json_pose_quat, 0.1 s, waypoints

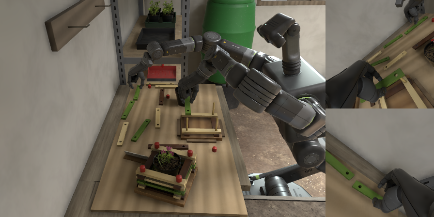R 756 -272 57, 0 0 -100, 100 -2 0, 16, tips 15 25 124, 16 68 125, 7 44 74, -10 40 66, -21 39 59. L 502 29 149, -1 1 -100, -100 2 1, 8, tips 15 -31 124, 15 -62 126, 6 -45 63, -10 -43 56, -22 -42 51. Base. Camera 564 981 709, 4 -85 -53, -100 -3 -2
{"right": {"position": [0.756, -0.272, 0.057], "rotation": [0.000, -0.715, -0.699, -0.001], "gripper": 0.016, "thumb": [0.015, 0.025, 0.124], "index": [0.016, 0.068, 0.125], "middle": [0.007, 0.044, 0.074], "ring": [-0.010, 0.040, 0.066], "little": [-0.021, 0.039, 0.059]}, "left": {"position": [0.502, 0.029, 0.149], "rotation": [0.002, -0.701, 0.713, 0.006], "gripper": 0.008, "thumb": [0.015, -0.031, 0.124], "index": [0.015, -0.062, 0.126], "middle": [0.006, -0.045, 0.063], "ring": [-0.010, -0.043, 0.056], "little": [-0.022, -0.042, 0.051]}, "base": [0.000, 0.000, 0.000]}

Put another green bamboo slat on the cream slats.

{"right": {"position": [0.756, -0.273, 0.040], "rotation": [0.003, -0.717, -0.697, 0.000], "gripper": 0.018, "thumb": [0.015, 0.023, 0.125], "index": [0.015, 0.070, 0.126], "middle": [0.007, 0.043, 0.073], "little": [-0.022, 0.039, 0.059]}, "left": {"position": [0.503, 0.029, 0.135], "rotation": [0.004, -0.699, 0.716, 0.002], "gripper": 0.000, "thumb": [0.017, -0.048, 0.119], "index": [0.018, -0.044, 0.120], "ring": [-0.010, -0.043, 0.055], "little": [-0.021, -0.041, 0.051]}}
